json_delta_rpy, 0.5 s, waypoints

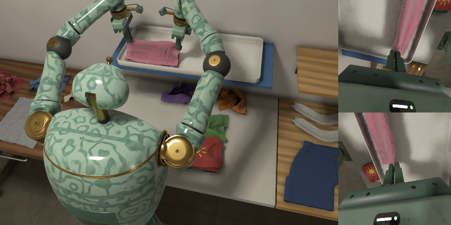R 575 -122 436, 8 14 -99, 100 -1 8, 4. L 576 97 436, 7 -14 -99, -100 -1 -7, 4. Base. Camera -475 -379 1217, 64 19 -74, 24 -97 -4

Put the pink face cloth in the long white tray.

{"right": {"position": {"x": 30.9, "y": 0.6, "z": -25.4}, "rotation": {"roll": -0.2, "pitch": 1.0, "yaw": 0.0}, "grip": 0.00}, "left": {"position": {"x": 30.9, "y": 0.3, "z": -26.5}, "rotation": {"roll": 0.1, "pitch": 1.0, "yaw": 0.1}, "grip": 0.00}, "base": {"forward": 0.3, "left": -0.1, "turn_left": 0.0}}
